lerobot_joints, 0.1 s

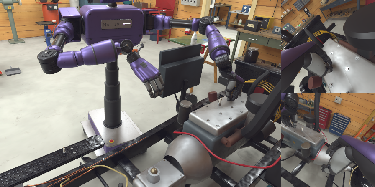R joints 77 29 -77 113 50 -70 74, 714 34 1019, -5 31 -95, 96 27 3, 66, tips 26 36 218, 37 128 220, 7 128 219, -22 129 212, -48 132 191. L joints 99 44 -117 76 68 -86 123, 866 644 896, 2 -2 -100, -6 -100 2, 9, tips 26 -64 217, 37 -97 220, 7 -101 219, -22 -94 213, -49 -98 191. Torso joints 491. Camera 1799 -674 1677, -77 43 -47, 46 88 5
{"right_j1.pos": 77.5, "right_j2.pos": 29.2, "right_j3.pos": -76.9, "right_j4.pos": 113.0, "right_j5.pos": 49.8, "right_j6.pos": -69.6, "right_j7.pos": 74.1, "right_grip.pos": 39, "right_thumb_x.pos": 26.3, "right_thumb_y.pos": 36.0, "right_thumb_z.pos": 217.9, "right_index_x.pos": 36.6, "right_index_y.pos": 127.9, "right_index_z.pos": 219.7, "right_middle_x.pos": 6.8, "right_middle_y.pos": 127.9, "right_middle_z.pos": 219.3, "right_ring_x.pos": -21.8, "right_ring_y.pos": 128.8, "right_ring_z.pos": 212.5, "right_little_x.pos": -47.7, "right_little_y.pos": 132.1, "right_little_z.pos": 191.2, "left_j1.pos": 99.3, "left_j2.pos": 44.4, "left_j3.pos": -117.2, "left_j4.pos": 76.4, "left_j5.pos": 67.9, "left_j6.pos": -86.0, "left_j7.pos": 122.9, "left_grip.pos": 5, "left_thumb_x.pos": 26.3, "left_thumb_y.pos": -63.8, "left_thumb_z.pos": 217.1, "left_index_x.pos": 36.6, "left_index_y.pos": -96.8, "left_index_z.pos": 219.5, "left_middle_x.pos": 6.6, "left_middle_y.pos": -101.0, "left_middle_z.pos": 219.0, "left_ring_x.pos": -22.4, "left_ring_y.pos": -94.3, "left_ring_z.pos": 212.5, "left_little_x.pos": -48.6, "left_little_y.pos": -98.0, "left_little_z.pos": 190.6, "t1.pos": 491.0}

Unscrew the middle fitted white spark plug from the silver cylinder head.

{"right_j1.pos": 77.3, "right_j2.pos": 29.2, "right_j3.pos": -77.0, "right_j4.pos": 112.9, "right_j5.pos": 49.7, "right_j6.pos": -69.5, "right_j7.pos": 74.0, "right_grip.pos": 39, "right_thumb_x.pos": 26.3, "right_thumb_y.pos": 35.5, "right_thumb_z.pos": 217.5, "right_index_x.pos": 36.4, "right_index_y.pos": 127.1, "right_index_z.pos": 220.0, "right_middle_x.pos": 6.6, "right_middle_y.pos": 127.8, "right_middle_z.pos": 219.6, "right_ring_x.pos": -21.8, "right_ring_y.pos": 128.8, "right_ring_z.pos": 212.4, "right_little_x.pos": -47.7, "right_little_y.pos": 132.2, "right_little_z.pos": 191.2, "left_j1.pos": 96.2, "left_j2.pos": 37.1, "left_j3.pos": -115.5, "left_j4.pos": 62.6, "left_j5.pos": 76.0, "left_j6.pos": -95.5, "left_j7.pos": 132.2, "left_grip.pos": 0, "left_thumb_x.pos": 29.2, "left_thumb_y.pos": -84.0, "left_thumb_z.pos": 210.2, "left_index_x.pos": 36.3, "left_index_y.pos": -85.8, "left_index_z.pos": 215.1, "left_middle_x.pos": 7.2, "left_middle_y.pos": -95.0, "left_middle_z.pos": 216.5, "left_ring_x.pos": -22.4, "left_ring_y.pos": -94.3, "left_ring_z.pos": 212.5, "left_little_x.pos": -48.6, "left_little_y.pos": -98.0, "left_little_z.pos": 190.7, "t1.pos": 493.8}
